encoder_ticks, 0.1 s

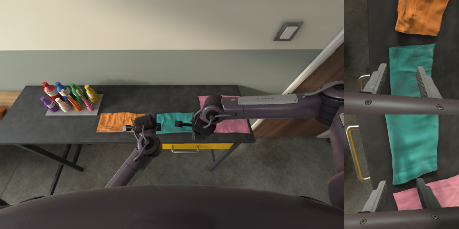R joints 76 35 -111 106 -54 -41 63, 458 -111 919, 40 0 -92, 92 0 40, 50. L joints -4 4 -35 105 51 -74 -107, 457 90 920, 40 0 -92, 92 0 40, 50. Torso joints 872. Base. Head 0 57. Camera 124 -1 1569, 54 0 -84, 0 -100 0
2907,2446,790,3257,1434,1582,2769,50,2008,2097,1646,3248,2634,1200,835,50,872,0,0,2048,2048,2701

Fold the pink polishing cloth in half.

2917,2439,819,3240,1372,1652,2787,52,2068,2128,1613,3235,2673,1097,840,52,872,0,0,2048,2049,2701
